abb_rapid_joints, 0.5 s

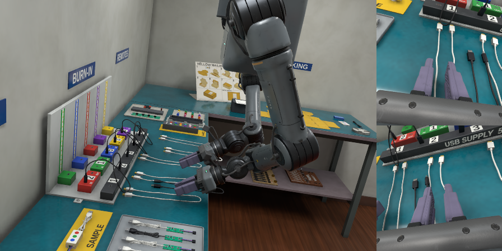R joints -27 40 -76 103 67 -2 -149, 156 -161 62, 85 15 -50, 10 -99 -12, 21. L joints -29 3 -71 77 74 2 -163, 156 5 39, 86 5 -50, 6 -100 0, 23. Torso joints 589. Base. Camera 148 1097 605, 1 -95 -30, -99 -5 14
T_ROB_R: MoveAbsJ [-27.3,39.8,-75.7,102.6,67.1,-1.8,-149.0], vmax, fine, tool0;
T_ROB_R: g_MoveTo 20.7;
T_ROB_L: MoveAbsJ [-29.0,3.0,-70.8,77.3,73.6,2.3,-162.9], vmax, fine, tool0;
T_ROB_L: g_MoveTo 23.5;
Set_torso [589.0];
Set_base [0.0,0.0,0.0];

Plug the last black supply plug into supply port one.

T_ROB_R: MoveAbsJ [-27.2,39.3,-75.8,102.3,67.0,-1.7,-149.1], vmax, fine, tool0;
T_ROB_L: MoveAbsJ [-29.1,3.5,-70.7,77.9,73.6,2.1,-163.0], vmax, fine, tool0;
Set_base [0.0,-80.3,0.0];
